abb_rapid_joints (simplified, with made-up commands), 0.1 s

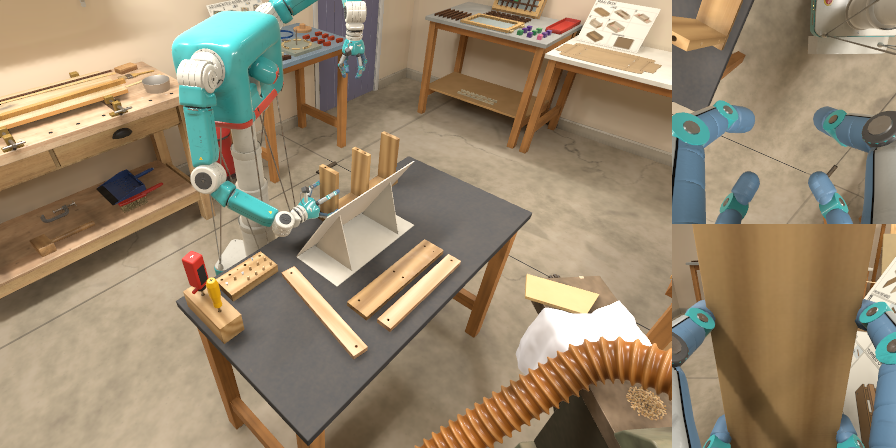R joints 0 20 -6 69 -57 64 -160, 415 -218 105, 50 87 1, 62 -35 -71, 107, tips 0 -60 124, 61 0 124, 0 60 124, -61 0 124. L joints 115 55 -100 108 -63 73 -69, 413 156 424, -1 -1 -100, -71 -70 1, 56, tips 0 35 123, 34 0 123, 0 -34 123, -34 0 123. Torso joints 593. Base. Camera 746 -1414 1033, -18 74 -65, 97 25 1
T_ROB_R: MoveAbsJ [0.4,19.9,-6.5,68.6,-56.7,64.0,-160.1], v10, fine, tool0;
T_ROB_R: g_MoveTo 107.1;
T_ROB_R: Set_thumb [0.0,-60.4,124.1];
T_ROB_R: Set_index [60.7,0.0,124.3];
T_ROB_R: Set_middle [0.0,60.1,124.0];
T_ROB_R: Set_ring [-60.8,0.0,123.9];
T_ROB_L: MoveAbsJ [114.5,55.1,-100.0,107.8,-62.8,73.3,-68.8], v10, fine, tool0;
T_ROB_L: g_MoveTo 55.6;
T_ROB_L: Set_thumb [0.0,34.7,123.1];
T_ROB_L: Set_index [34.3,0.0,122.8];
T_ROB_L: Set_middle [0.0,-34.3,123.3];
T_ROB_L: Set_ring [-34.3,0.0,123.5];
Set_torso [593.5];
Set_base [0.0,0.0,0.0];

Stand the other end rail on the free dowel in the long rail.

T_ROB_R: MoveAbsJ [0.4,20.2,-6.4,68.4,-56.5,64.3,-159.9], v20, fine, tool0;
T_ROB_R: g_MoveTo 93.4;
T_ROB_R: Set_thumb [0.0,-49.4,125.1];
T_ROB_R: Set_index [43.7,0.0,125.2];
T_ROB_R: Set_middle [0.0,43.1,124.9];
T_ROB_R: Set_ring [-43.8,0.0,124.9];
T_ROB_L: MoveAbsJ [114.5,55.1,-100.1,107.9,-62.8,73.2,-68.7], v10, fine, tool0;
T_ROB_L: g_MoveTo 55.2;
T_ROB_L: Set_thumb [0.0,34.8,123.0];
T_ROB_L: Set_index [34.4,0.0,122.7];
T_ROB_L: Set_middle [0.0,-34.4,123.3];
T_ROB_L: Set_ring [-34.4,0.0,123.4];
Set_base [0.1,0.0,0.0];
